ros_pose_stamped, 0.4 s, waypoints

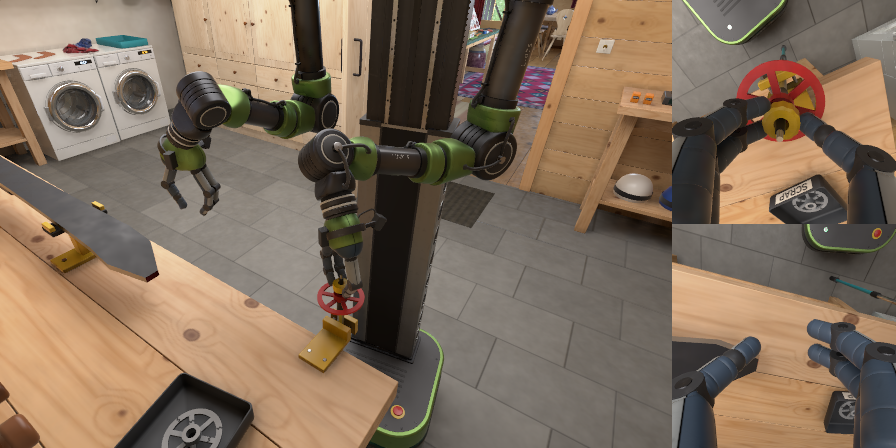R 368 -335 196, 0 0 -100, -16 99 0, 39, tips 0 -29 146, 12 28 147, -12 28 146. L 403 26 133, 0 0 -100, 66 75 0, 23, tips 0 20 145, 12 -20 147, -12 -20 146. Base. Camera 878 223 612, -76 -34 -56, -41 91 0
right_pose: {position: {x: 0.3682, y: -0.3348, z: 0.1963}, orientation: {x: -0.079, y: 0.997, z: -0.001, w: 0.002}}
right_gripper: {position: 0.0394}
right_thumb: {thumb_x: 0.0000, thumb_y: -0.0288, thumb_z: 0.1458}
right_index: {index_x: 0.0115, index_y: 0.0276, index_z: 0.1468}
right_middle: {middle_x: -0.0115, middle_y: 0.0278, middle_z: 0.1465}
left_pose: {position: {x: 0.4027, y: 0.0257, z: 0.1334}, orientation: {x: -0.352, y: -0.936, z: 0.000, w: 0.001}}
left_gripper: {position: 0.0229}
left_thumb: {thumb_x: 0.0000, thumb_y: 0.0201, thumb_z: 0.1448}
left_index: {index_x: 0.0115, index_y: -0.0198, index_z: 0.1468}
left_middle: {middle_x: -0.0115, middle_y: -0.0198, middle_z: 0.1462}
base: {forward: 0.0000, left: 0.0000, turn_left: 0.000}

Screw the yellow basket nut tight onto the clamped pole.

right_pose: {position: {x: 0.3683, y: -0.3348, z: 0.1962}, orientation: {x: -0.079, y: 0.997, z: -0.001, w: 0.002}}
right_gripper: {position: 0.0402}
right_thumb: {thumb_x: 0.0000, thumb_y: -0.0294, thumb_z: 0.1449}
right_index: {index_x: 0.0115, index_y: 0.0286, index_z: 0.1467}
right_middle: {middle_x: -0.0115, middle_y: 0.0274, middle_z: 0.1468}
left_pose: {position: {x: 0.4028, y: 0.0250, z: 0.1273}, orientation: {x: -0.600, y: -0.800, z: 0.002, w: -0.001}}
left_gripper: {position: 0.0082}
left_thumb: {thumb_x: 0.0000, thumb_y: 0.0117, thumb_z: 0.1425}
left_index: {index_x: 0.0115, index_y: -0.0131, index_z: 0.1449}
left_middle: {middle_x: -0.0115, middle_y: -0.0098, middle_z: 0.1432}
base: {forward: 0.0002, left: 0.0000, turn_left: 0.000}
